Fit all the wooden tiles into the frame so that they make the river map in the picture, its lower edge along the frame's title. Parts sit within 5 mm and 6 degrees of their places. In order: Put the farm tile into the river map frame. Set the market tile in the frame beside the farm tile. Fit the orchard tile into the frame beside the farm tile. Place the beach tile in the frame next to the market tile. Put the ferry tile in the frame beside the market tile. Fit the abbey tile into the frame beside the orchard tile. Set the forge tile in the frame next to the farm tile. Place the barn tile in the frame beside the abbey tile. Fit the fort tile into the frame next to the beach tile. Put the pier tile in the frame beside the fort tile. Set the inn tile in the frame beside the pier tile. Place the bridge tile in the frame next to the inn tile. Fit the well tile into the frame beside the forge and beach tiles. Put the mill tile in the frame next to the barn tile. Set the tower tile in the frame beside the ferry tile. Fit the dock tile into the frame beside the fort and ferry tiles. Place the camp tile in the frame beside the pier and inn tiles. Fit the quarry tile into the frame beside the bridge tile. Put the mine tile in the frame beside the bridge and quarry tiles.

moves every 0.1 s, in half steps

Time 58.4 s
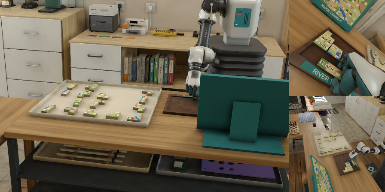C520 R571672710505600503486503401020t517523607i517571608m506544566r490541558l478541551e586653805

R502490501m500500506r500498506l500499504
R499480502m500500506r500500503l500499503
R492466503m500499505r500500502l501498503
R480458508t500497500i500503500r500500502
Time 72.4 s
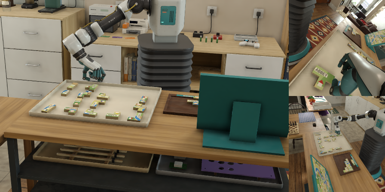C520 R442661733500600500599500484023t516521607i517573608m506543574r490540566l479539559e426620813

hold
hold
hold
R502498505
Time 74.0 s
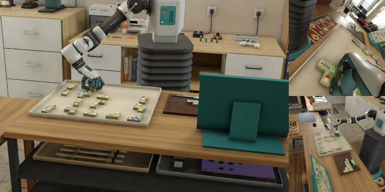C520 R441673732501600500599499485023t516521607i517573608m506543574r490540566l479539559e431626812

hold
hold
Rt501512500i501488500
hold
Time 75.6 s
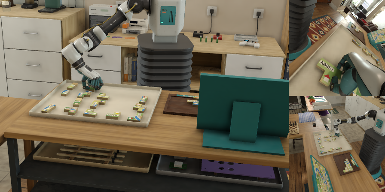C520 R441673732501600500599499485012t518527607i518565609m506544565r490540559l479540553e431626812

Rm500501498r500501498l500501498
R502498505
hold
Ri502488494m500501499r500501499l500501499
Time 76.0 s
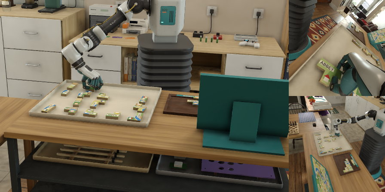C520 R441673732500600500599499485013t518527607i518565609m506545564r490541557l478541551e431626812

hold
R503498504
R503488504r499501499
R503474504
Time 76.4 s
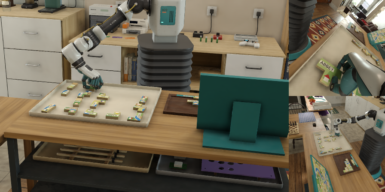C520 R441672732500600500599500485013t518527607i518565609m506545563r490542556l478542551e430626812

R504460497499508502500
R508452488500516500500
R514456473500534500500
R522466457500550500500
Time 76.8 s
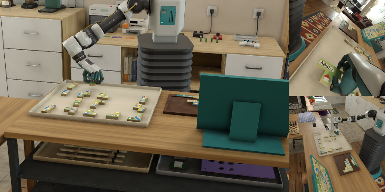C520 R443663728500600500595500469013t518527607i518565609m506545563r490542556l478542551e428622812

R527480448500562500500
R529492443500566500500
R529498443497568501500
R530500441497568501500
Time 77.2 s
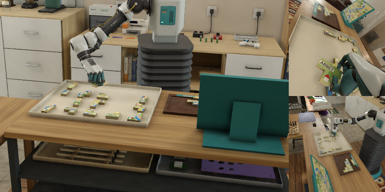C520 R448661716500600500571500430013t518527607i518565609m506545563r490542556l478542551e433628810

R530500441499570502500
R531500440500570500500
R532500442499568502500
R532502442499568502500
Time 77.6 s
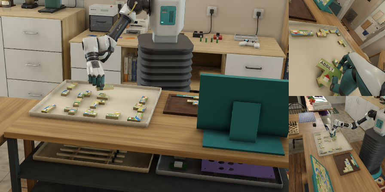C520 R453661703501600500530500405013t518527607i518565609m506545563r490542556l478542551e449639803

R532502442499568502500
R530500441499568502500
R530500441501568503500
R530502441501568503500
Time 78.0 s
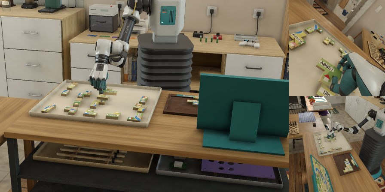C520 R458661691501600500483500401013t518527607i518565609m506545563r490542556l478542551e471644791

R532502442501568503500
R532502442501568503500
R530500446501564503500
R529500452501556503500t499509496r500501500
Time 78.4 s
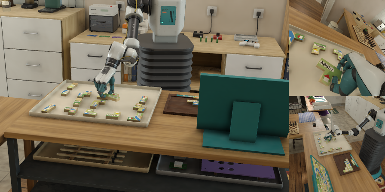C520 R464662679501600500441501420013t518527607i518565609m506545563r490542556l478542551e489637778

R522500466499540502500
R513500484499522502500
R506500497
R504500502499502502500
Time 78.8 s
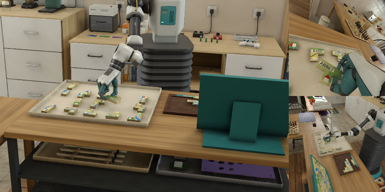C520 R466662675500600500430500429013t517527607i518565609m506545563r490543556l478542551e494631772

hold
hold
hold
B500500503
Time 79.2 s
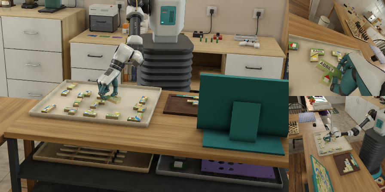C520 R466662675500600499430499429013t517527607i518565609m506545563r490543556l478542551e495631772

B500500512
B500500525
B500500539
B500501551
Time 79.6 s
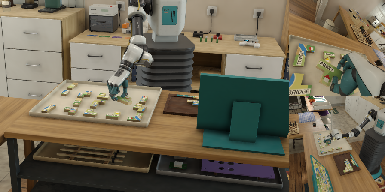C520 R481661670500600499436499423013t517527607i518565609m506545563r490543556l478542551e499631769

B500502561
B501502568
B501501574
B500499575
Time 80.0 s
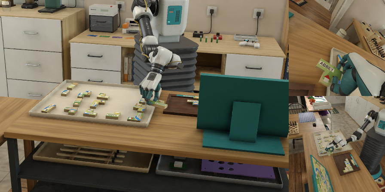C520 R520662661500600500454500411013t517527607i518565609m506545563r490543556l478542551e516630762

B499499574
B499499571
B500499567
B500499559
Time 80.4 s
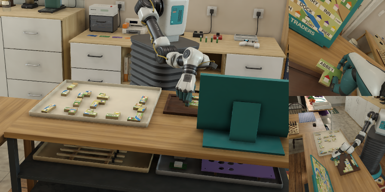C520 R559662661500600499473499404013t517527607i518565609m506545563r490543556l478542551e534630759

B500500550
B500501538
B500501525
B500500511
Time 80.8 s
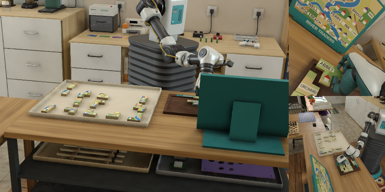C520 R577661666500600499483499401013t517527607i518565609m506545563r490543556l478542551e545630759

hold
hold
hold
hold
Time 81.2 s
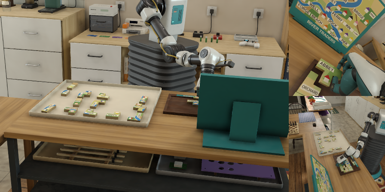C520 R577661665500600499483499401013t517527607i518565609m506545563r490543556l478542551e546629758

R503514499
R504526500501502498500
R504538502500504496500
R504538502
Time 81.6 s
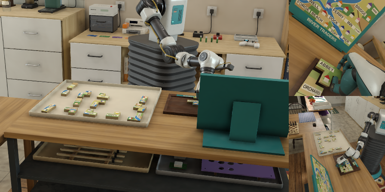C520 R577666665502600499482500402013t517527607i518565609m506545563r490543556l478542551e545630759

R503534499
R504524497
R504516497
R504510500
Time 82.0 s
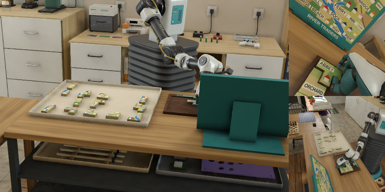C520 R577670665502600499481500402013t517527607i518565609m506545563r490543556l478542551e544631760

R504506502
R504506502
R504510500
R504512500
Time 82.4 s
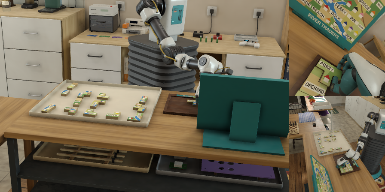C520 R577671666502600499481500402013t517527607i518565609m506545563r490543556l478542551e544632760

R505512496
R506508492t500506497i502490495
R506506492t500502499i501497499
R506506497t500499500i500501500
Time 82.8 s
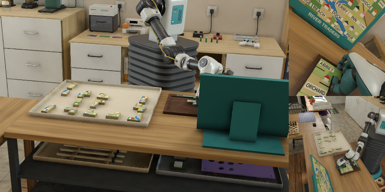C520 R578672666502600499481500402013t517527607i518565609m506545563r490543556l478542551e545631760

Rt499496500i499504500
Rt499494501i499505500
hold
Rt500500499i500503499m500499503r500498502l500499502
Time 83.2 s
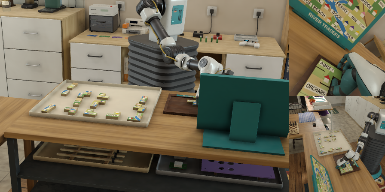C520 R578672665502600499481500402021t516521608i517570609m506545563r490543556l478542551e545631760

Rm500499506r500498504l500499503
Rr500498507l501498506
R504504497m500500506l500499504
R505506496m500499505l500500503
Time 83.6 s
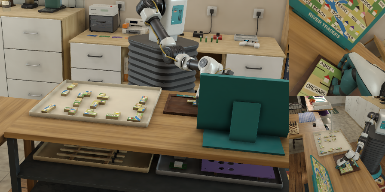C520 R578672665502600499481500402019t517523607i517571608m506544571r490541563l478540556e545631760

R508508493m500499504r500500502l500500502
Rr500500502
Rm500500501r500500502
Rl501500501
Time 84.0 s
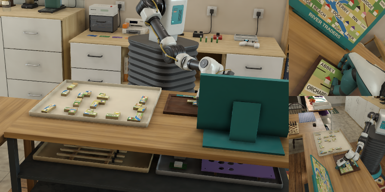C520 R578673665502600499481500402019t517523607i517571608m506543574r490541565l478540558e545630759

hold
hold
R504492497l500499501
R502480496t501501500
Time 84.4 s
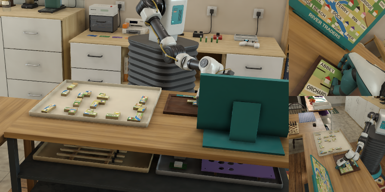C520 R578671665502600499482500402019t517523607i517571608m506543574r490541566l479539559e545630759

R495464497500494500500
R479458498502486501500t500497500i499503500
R449462498502468501500
R421472500500452500500
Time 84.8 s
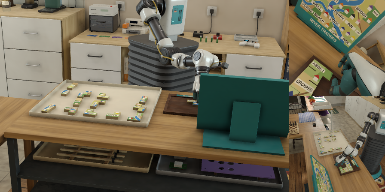C520 R571663665502600500496500400023t517521607i516573608m506543574r490541566l478539559e540633759

R402488501500440500500
R395496502502436501500
R396502500502436501500
R395502502499434502500
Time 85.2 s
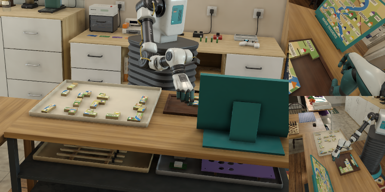C520 R550662665501600501539500408023t517520607i516574608m506543574r490541566l478539559e514639756

R395502502500434500500
R395502502502434501500
R394502501502434501500
R394502501500436500500
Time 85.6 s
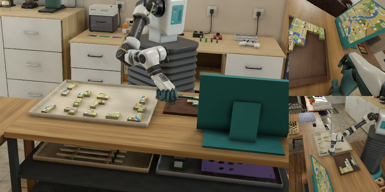C520 R528662667499600501577501436023t517520607i516574608m506543574r490541566l478539559e485631753

R392502500501436498500
R393500499501436498500
R398500497500440500500
R409500498500446500500
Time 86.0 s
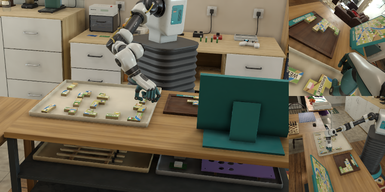C520 R507662667499600500596501474023t517520607i516574608m506543574r490541566l478539559e473618749

R437502499500462500500
R467502499500480500500
R490502497500492500500
hold
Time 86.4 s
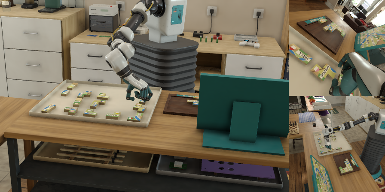C520 R500662668500600500599500488023t517520607i516574608m506543574r490541566l478539559e475614746

hold
R502504496
hold
B500499500
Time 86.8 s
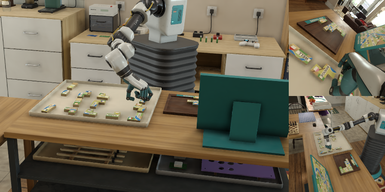C520 R500662668500600500599500487023t517520607i516574608m506543574r490541566l478539559e475614745

B498496500
B494491501
B491486501
B489482501
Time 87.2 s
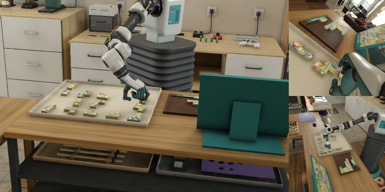C520 R495662667500600500599500488023t517520607i516574608m506543574r490541566l478539559e471614745

B486478500
B484474500
B482470501
B480468501
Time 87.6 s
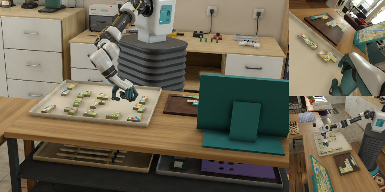C520 R482662665500600500599500488023t517520607i516574608m506543574r490541566l478539559e459614743

B479466501
B478464501
B478463501
B477463501
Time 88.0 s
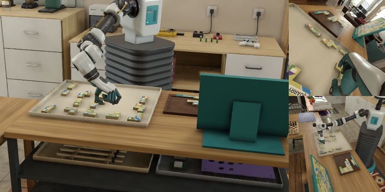C520 R464664660500600500599500488023t517520607i516574608m506543574r490541566l478539559e440614741

B477464501
B477464500
B478466500
B480468501
